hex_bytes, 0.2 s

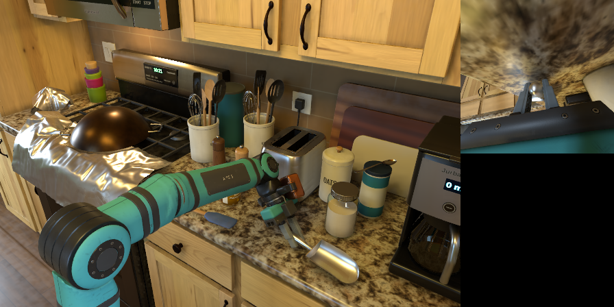R 171 728 803, 44 77 -46, 72 0 69, 22. Camera 752, -1 48 88, 100 2 0

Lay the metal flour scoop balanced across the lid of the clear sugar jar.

70B7F06B07717F8772FFC
